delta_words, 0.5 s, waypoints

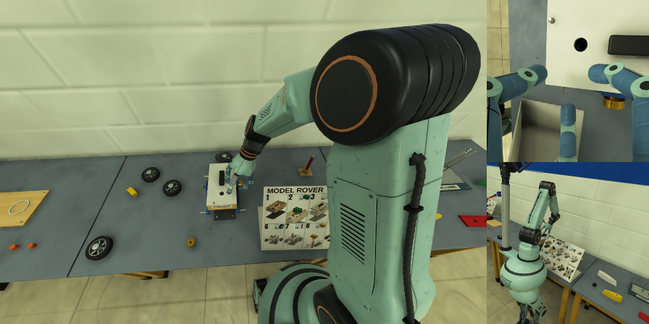R -39 558 325, -35 90 -27, 36 40 84, 48, tips 0 -32 147, 28 16 146, -27 16 146. Base. Camera 767, 0 78 62, 100 0 0

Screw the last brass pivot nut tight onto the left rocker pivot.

R left 62 up 11 near 25 tipaway 16 ccw 35 tipleft 2 open 1t500499500i501499500m499501500 B500500500
